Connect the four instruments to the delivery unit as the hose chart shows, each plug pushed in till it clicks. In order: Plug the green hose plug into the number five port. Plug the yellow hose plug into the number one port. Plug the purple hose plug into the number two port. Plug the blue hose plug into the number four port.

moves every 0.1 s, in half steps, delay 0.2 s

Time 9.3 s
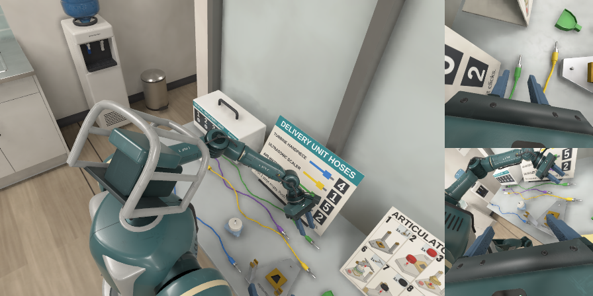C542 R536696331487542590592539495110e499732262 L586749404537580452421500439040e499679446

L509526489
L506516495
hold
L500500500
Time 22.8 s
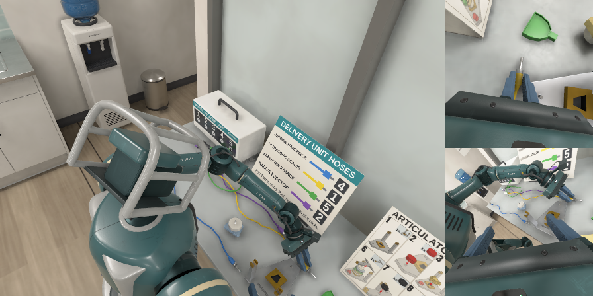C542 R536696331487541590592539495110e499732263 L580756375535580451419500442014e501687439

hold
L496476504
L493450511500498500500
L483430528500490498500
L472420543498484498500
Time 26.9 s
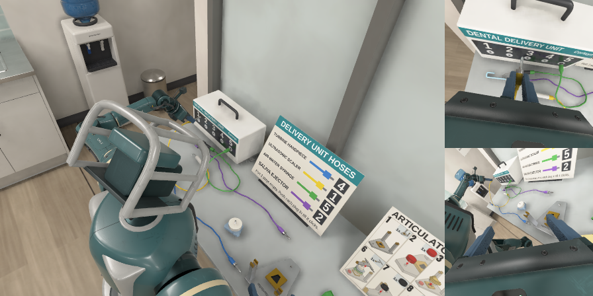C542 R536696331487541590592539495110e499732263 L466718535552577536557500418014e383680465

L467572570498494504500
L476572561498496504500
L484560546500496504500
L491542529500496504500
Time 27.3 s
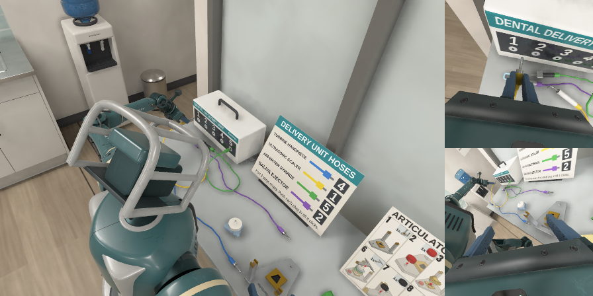C542 R536696331487541590592539495110e499732263 L459731549549579536560499420014e387676469

L497522512
hold
L500500500
L500500500
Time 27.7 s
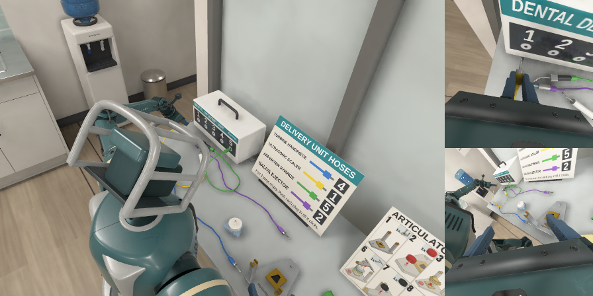C542 R536696331487541590592539495110e499732263 L458739554547580537561500421014e394673474

hold
hold
hold
hold
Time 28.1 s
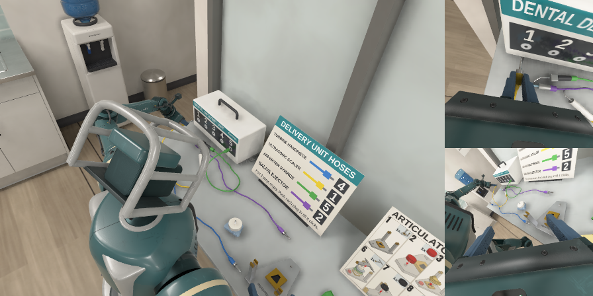C542 R536696331487541590592539495110e499732263 L458739555547580537561500421014e394673474

hold
hold
hold
hold
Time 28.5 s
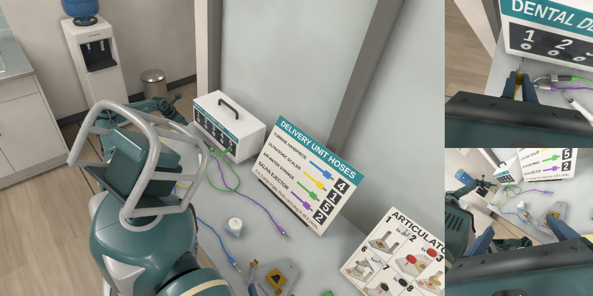C542 R536696331487541590592539495110e499732263 L458739554547580537561500421014e394673474

L513504507
L525508512
L527508513
L521506512
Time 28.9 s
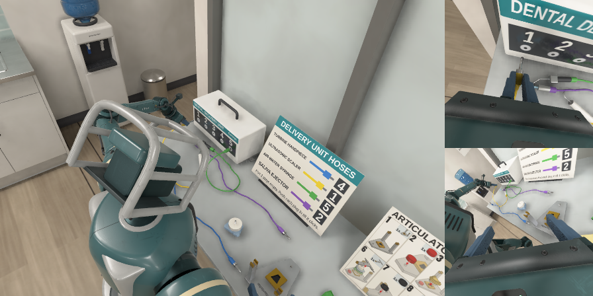C542 R536696331487541590592539495110e499732263 L459739555548580537561500421014e396672474

Re500500500 L515502511e519502508
L513502511
L515502513
L519498514
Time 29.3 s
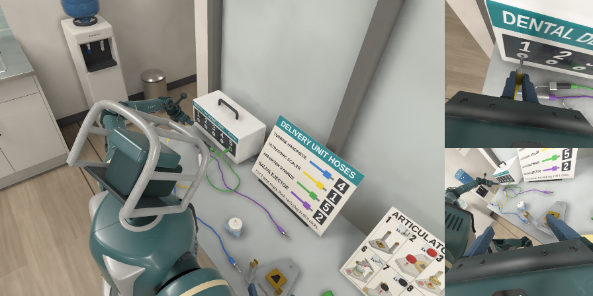C542 R536696331487541590592539495110e499732263 L464741558547580537561500421014e403671478

L519498514
L517498514
L522496516
L522496518
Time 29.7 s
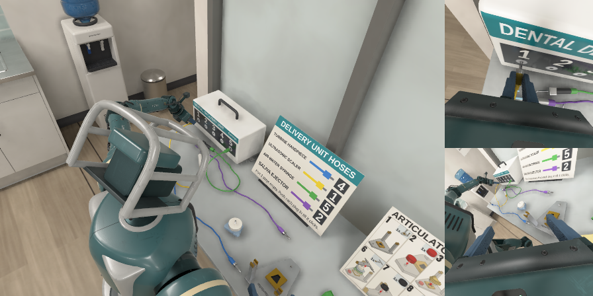C542 R535696331487541590592539496110e499732263 L467740561547581536561500421014e408670480

L524496520504498498500
L528496521
L524496520
hold
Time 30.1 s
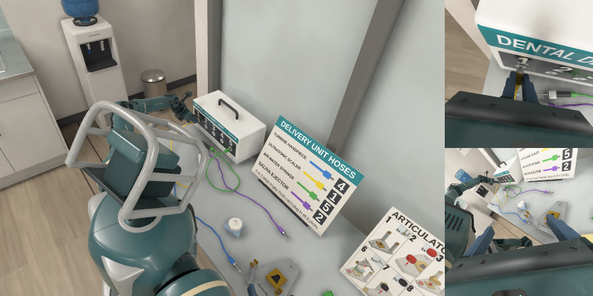C542 R535696331487541590592539496110e499732263 L469740562546581536561500421014e411671481

hold
hold
L509496507
L504496504504500496510
hold
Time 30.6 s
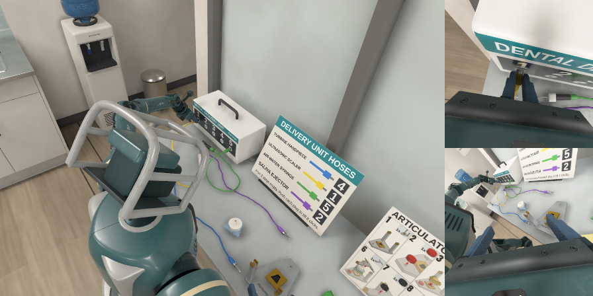C542 R536696331487541590592539495110e499732263 L470741563546581536561500421014e412671481

L502498502
hold
L498496498502498500516
L493476493
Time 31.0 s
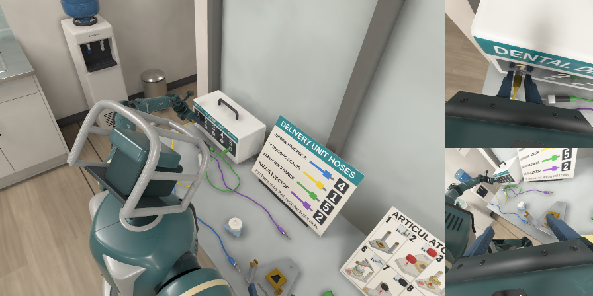C542 R536696331487541590592539495110e499732263 L471740563547580537561500421024e412671481

L488454481500500500500
L494436460
L506432443498502498500
L518446438500510500500
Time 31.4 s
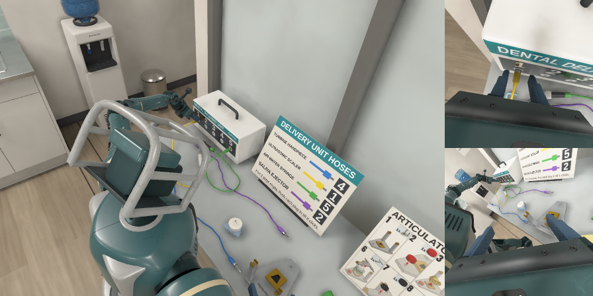C542 R536696331487541590592539495110e499732263 L469731559547580537562501421040e403669478

L528468437500520500500
L540486434498528500500
L549496427498534502500
L558502418498534502500
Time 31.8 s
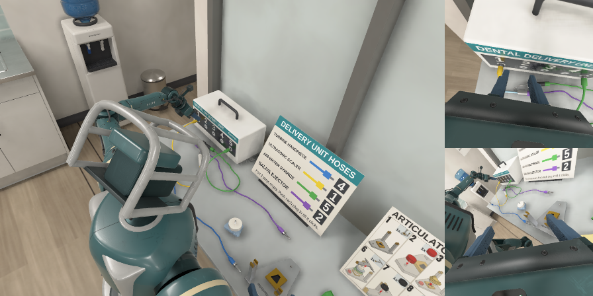C542 R536696331487541590592539495110e499732263 L474723545552580531551501414040e395671474

L566504411500532500500
L567504407500532500500
L567504407498532500500
L567506407498534500500
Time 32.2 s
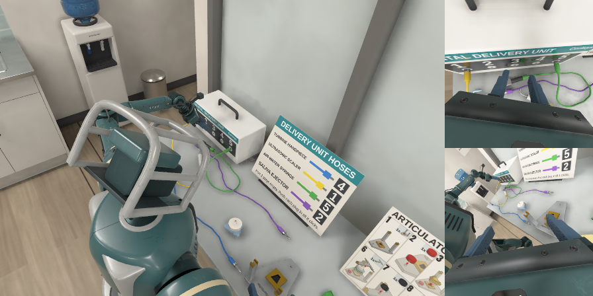C542 R536696331487541590592539495110e499732263 L488723526557580518529502404040e396671474

L565504407500532500500
L565502405500532502500
Re500500500 L565504407500532502500e538484516
L565504407498532500500
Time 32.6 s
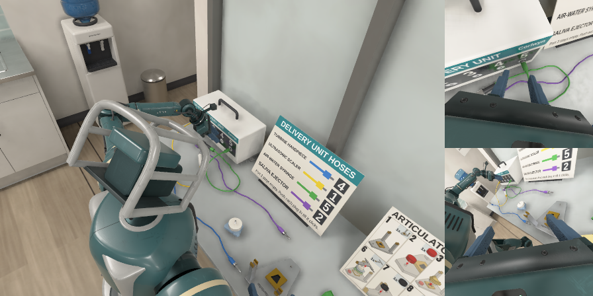C542 R536696331487541590592539495110e499732263 L502724506559581504504502400040e401669477

L565502407500532500500
L563506405500532502500
L563504407500532500500
L563502407500532500500e568478513
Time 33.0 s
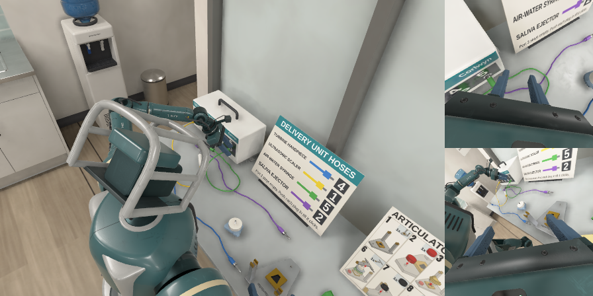C542 R536696331487541590592539495110e499732263 L514725488558581492483502401040e409666480

L561504410500530502500
L562502412500532502500
L558504414500534500500
L549506425500536500500
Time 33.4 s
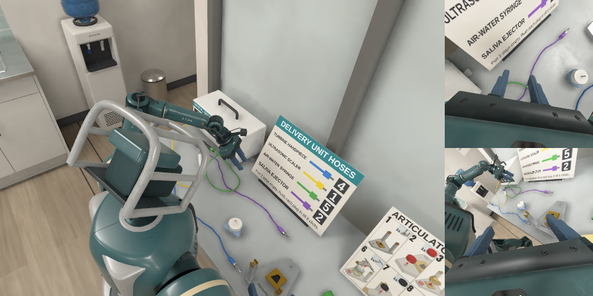C542 R536696331487541590592539495110e500732262 L529726466552582477458501409040e429662483

L542508434500536502500
L544512433500530500500e570502493
L549516427500526500500e575502489
L552522418500524502500e585504482
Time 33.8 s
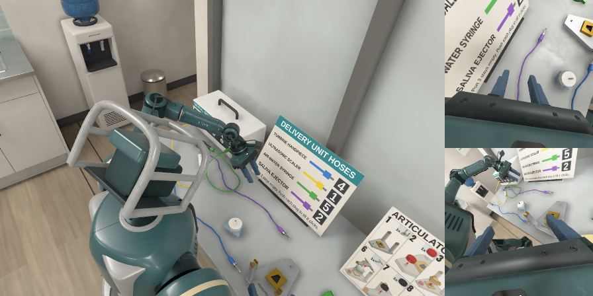C542 R536696331487542590592539495110e499732263 L539728450544582464436501423040e445662482

L554528414500524500500e590512475
L552532416500524500500
L547532425500524500500
L536528440500520500500
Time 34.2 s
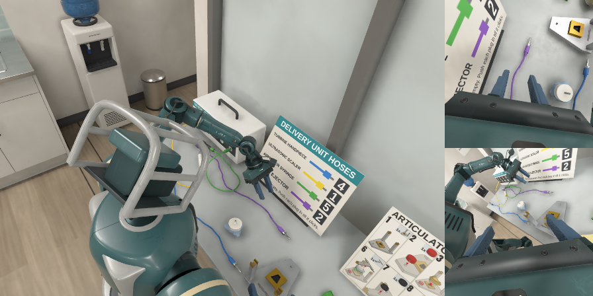C542 R536696331487542590592539495110e499732263 L549733434537582457424500435040e459664479

L524520459500514500500
L512510481500508500500
hold
L500500500
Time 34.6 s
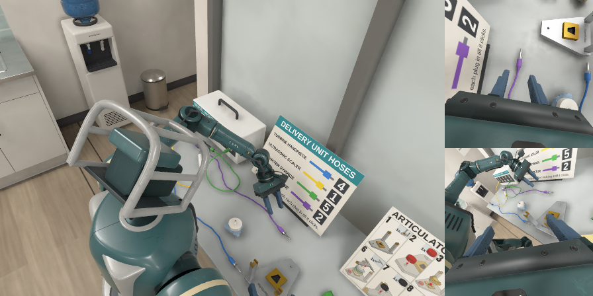C542 R536696331487542590592539495110e499732263 L556738422531582452416500446040e472669473

hold
L500502498
L507516489502498500500
L516532476502496498500
L521546468500492498500
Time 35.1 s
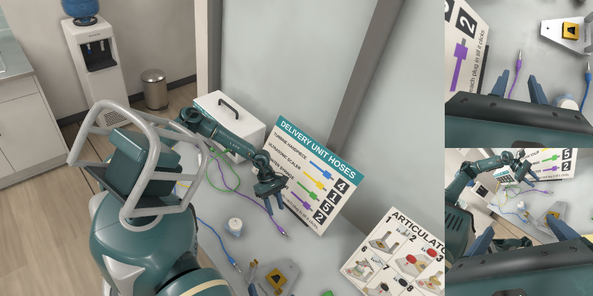C542 R536696331487541590592539495110e499732263 L557739421531582452416500446040e474670472

L523552466500492500500
L519546470500494500500
L514538479
L511532485
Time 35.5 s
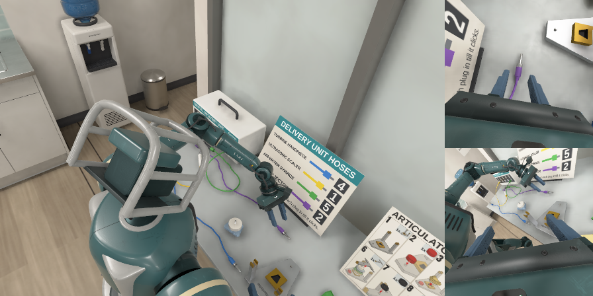C542 R536696331487541590592539495110e499732263 L561748415533582454419500442040e479673468

L509528487
L505516491
hold
L500500500
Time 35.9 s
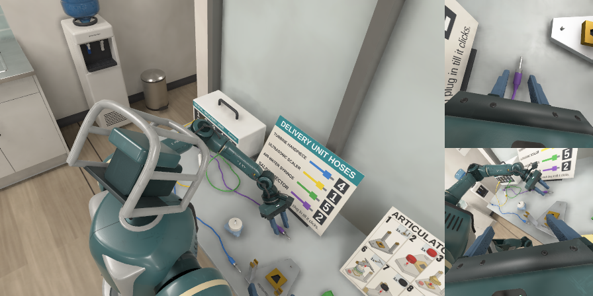C542 R536696331487541590592539495110e499732263 L563755411534582454419500441040e483678464

L500500500500500500460
hold
hold
hold
hold
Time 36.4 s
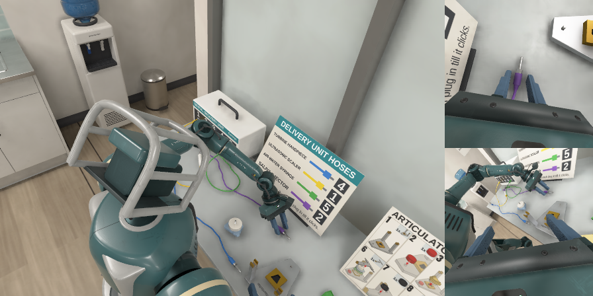C542 R536696331487541590592539495110e499732263 L563755411534582454419500441028e483678464

hold
hold
hold
L496476504
L493450511500498500500e485458516
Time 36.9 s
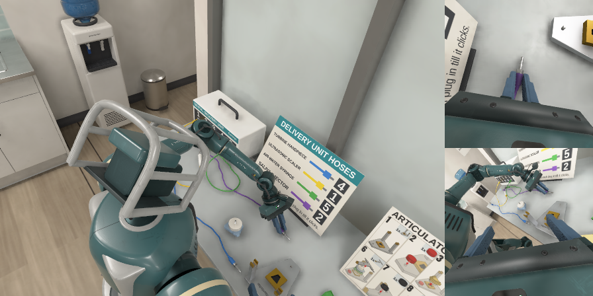C542 R536696331487541590592539495110e499732263 L563755411534582454419500441014e483678464

L484432526500490498500
L474426539498482498500
L467418550498476498500
L461416554498476498500
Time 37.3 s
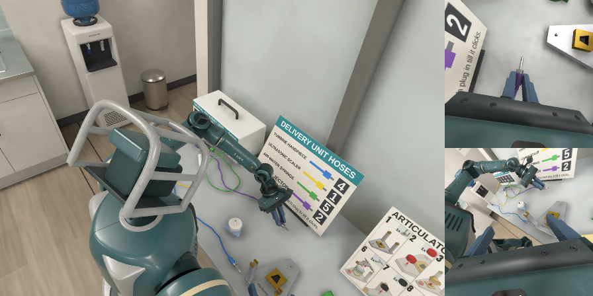C542 R536696331487541590592539495110e499732263 L560742416538582457424501435014e477667470

L459416556498476498500
L458420558496476498500
L454424565496476498500
L451430569498476500500
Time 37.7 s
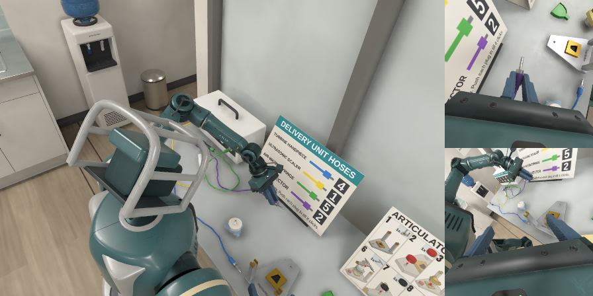C542 R536696331487541590592539496110e499732263 L552724429547580463437501422014e461655477

L445440572498476500500e409474515
L443448574498476498500
L441458574498474498500
L441468578500470500500
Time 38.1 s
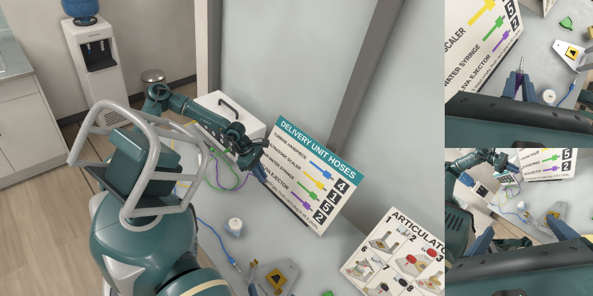C542 R536696331487541590592539496110e499732263 L540710444554579471452501412014e441650481

L439476578500466500500
L437484579500466500500
L434492585498464502500
L430500587498466502500
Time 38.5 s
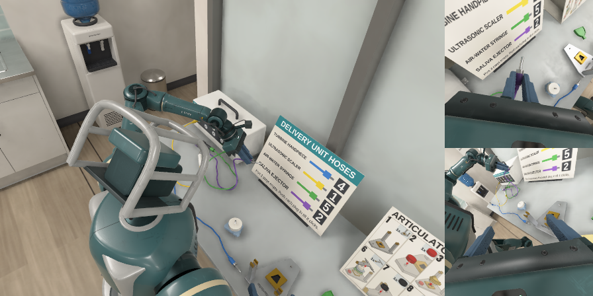C542 R536696331487541590592539496110e499732263 L527705461560579485475501403014e421654481

L430506587500468500500
L430510587502470500500
L430512585502470500500
L430512587500470500500
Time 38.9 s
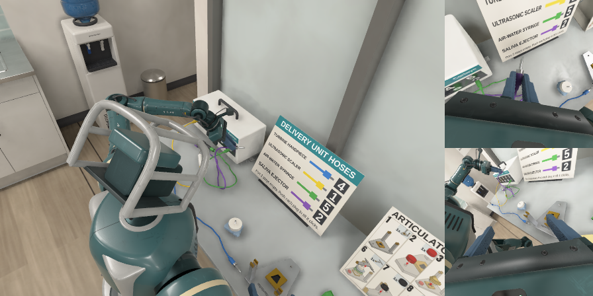C542 R536696331487541590592539495110e499732263 L512706480561579499499500400014e404665478

L428512587500470500500
L430514585500470502500
L432516583500466502500
L437518579500464500500e476528480
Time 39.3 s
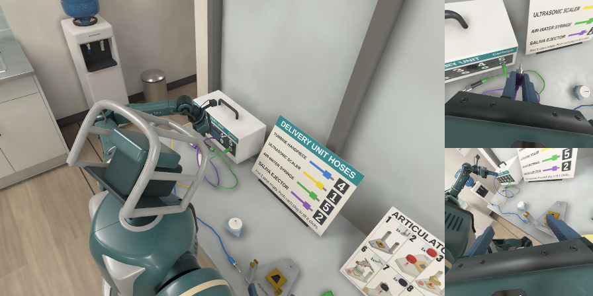C542 R536696331487541590592539495110e499732263 L498708497560579512519500402014e394672474

L445522574500464500500
L452526567500466500500
L453536569500472502500
L451544573500482502500
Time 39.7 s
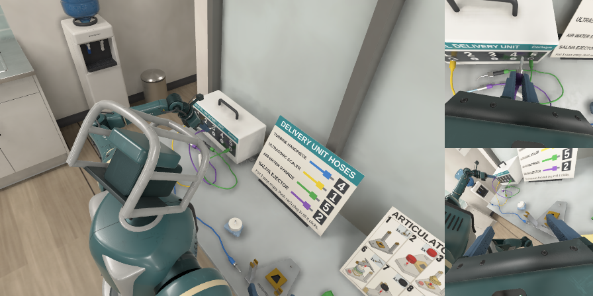C542 R536696331487541590592539495110e499732263 L485713513555579526544499410014e388677469

L453558575498488504500
L459568574498490504500
L468574567498490504500
L476572559498490504500
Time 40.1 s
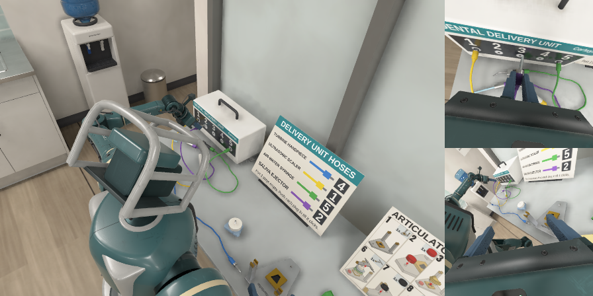C542 R536696331487541590592539495110e499732263 L474725531549581533556499417014e388676469

L484558542500492504500
L493542527500494502500
L497522512
hold
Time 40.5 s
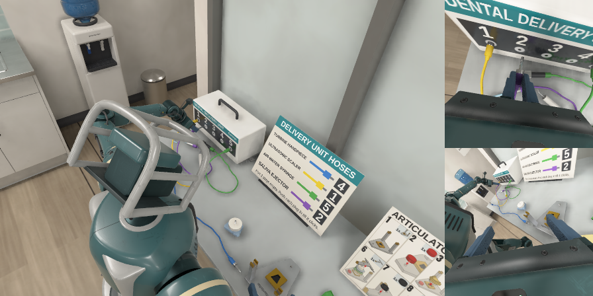C542 R536696331487541590592539495110e499732263 L471738541545582535561500421014e393673473

hold
hold
L509506509
L518510516
L518508516500498502500
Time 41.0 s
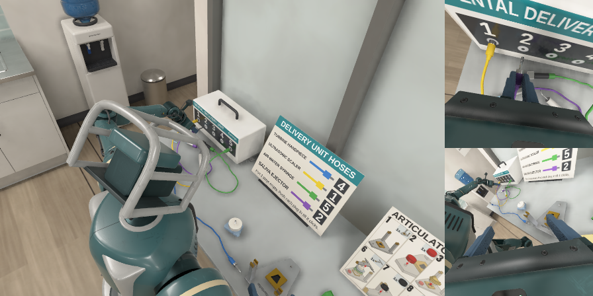C542 R536696331487541590592539495110e499732263 L471739542545582535562500421014e395672474

L515502513
L515500513500500500500
L519500514
L519498514e523498512
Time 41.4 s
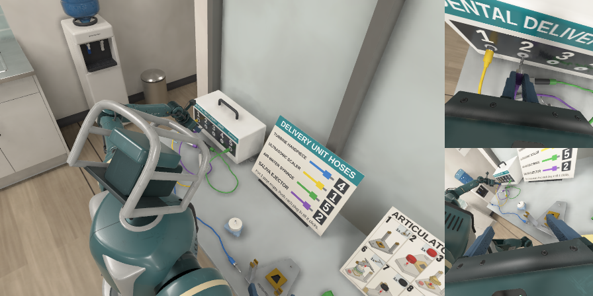C542 R536696331487541590592539495110e499732263 L474741545544583535562500422014e401670477

Re504504498 L519500514e521502508
L524498518e525500512
Re498498500 L528498521e527498509
L535496527
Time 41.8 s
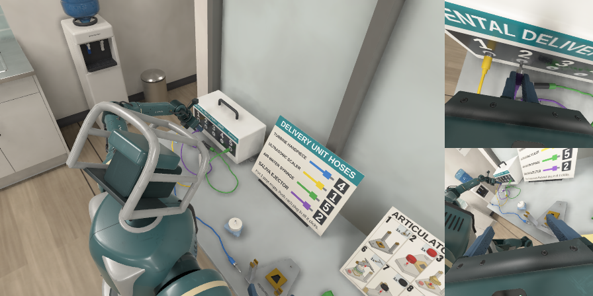C542 R535696330487541590592539496110e500733262 L477741547543584534562500422014e405670479

L539496530
L539494530
hold
hold
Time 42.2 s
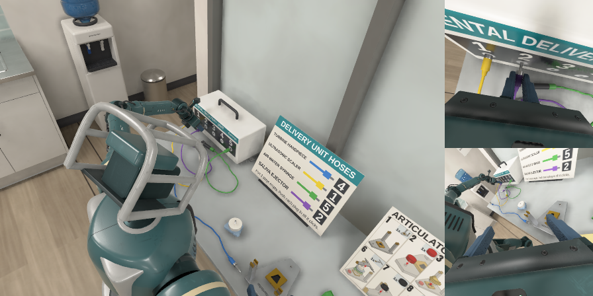C542 R535696330487541590592539496110e500733262 L479741548542585532562499421015e409669480

hold
L513496507
L506496501505500493510
L504496502504500496509
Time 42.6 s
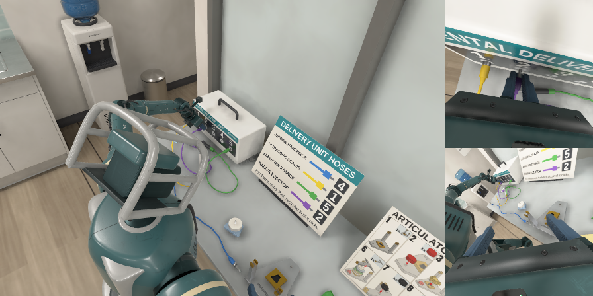C542 R535696330487541590592539496110e500733262 L480741549542584533562500421015e409669480

L498502500
hold
L498500498
L493502495
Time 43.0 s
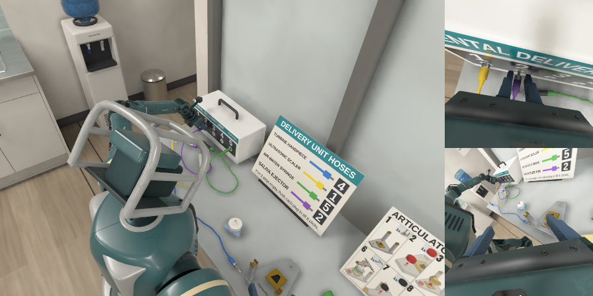C542 R536696331487541590592539495110e500732262 L481741549544583535562500421024e408670480

L487502489
L485504487502502498500
L487502489
L491502495
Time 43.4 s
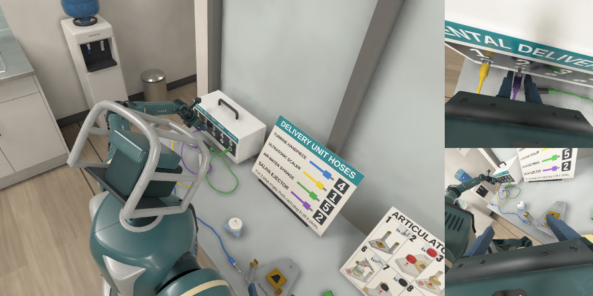C542 R536696331487541590592539495110e500732262 L479741548544583535562500422024e406670479

L498500498
hold
hold
hold
hold
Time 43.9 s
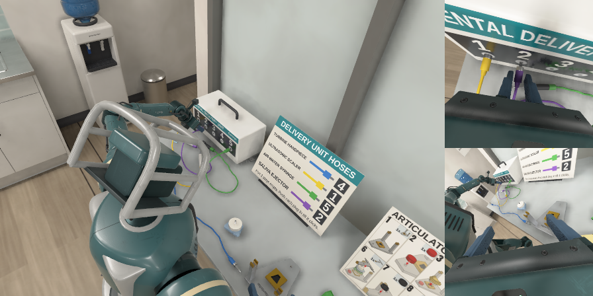C542 R536696331487541590592539495110e500732262 L477741547545582535561500421024e403670478

L498500500500500500476
hold
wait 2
L500500502
L504500504
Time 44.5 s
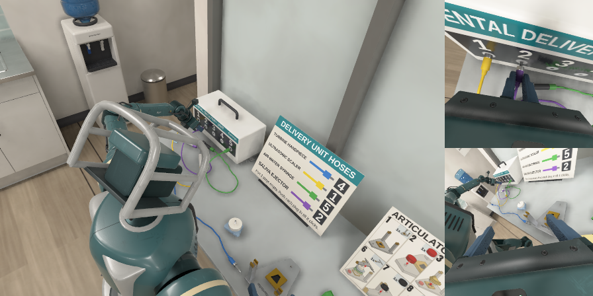C542 R536696331487541590592539495110e500733262 L477741547545582535561500421014e403670478

L507500505
L511500509
L515500513
L520500516504500498500
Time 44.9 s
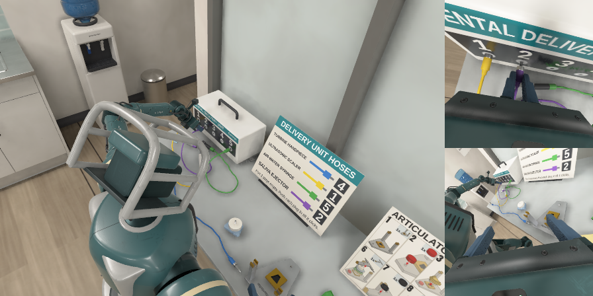C542 R535696331487541590592539496110e500732262 L477741547545582535561500421014e404670478

L522500518
L526498520504498496500
L526498522505498493500
L522498518
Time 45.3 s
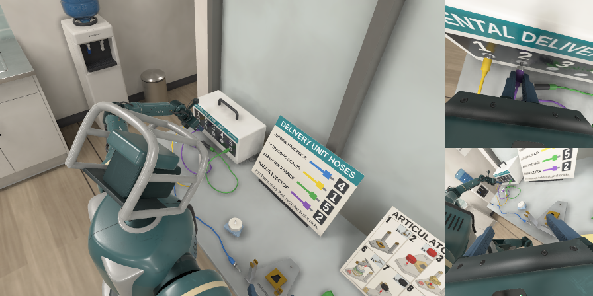C542 R535696330487541590592539496110e500733262 L477741548544583534561500421014e406670479

L522496518
hold
hold
hold
